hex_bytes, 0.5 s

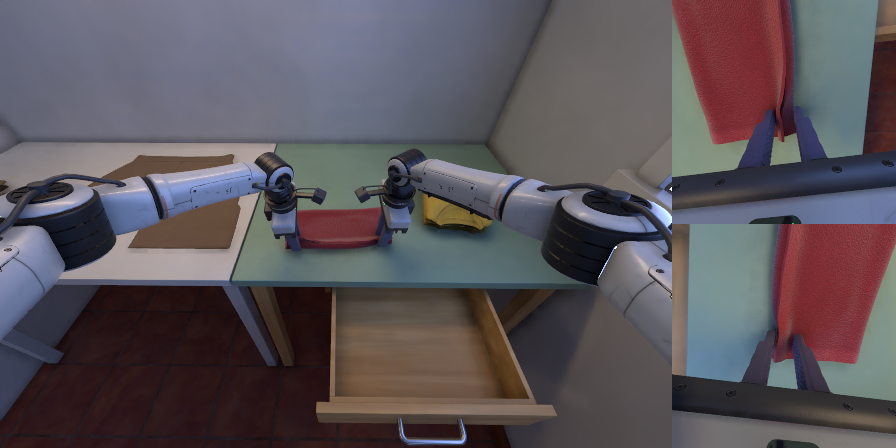R 126 540 486, -6 98 17, -6 -18 98, 27. L -110 540 472, 4 98 18, 6 18 -98, 28. Base. Head 3 45. Camera 1361, 0 71 71, 100 0 0

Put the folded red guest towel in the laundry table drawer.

7FF83680A7FE80D802DCF7F77C98087E98007FDDA2800800800800800
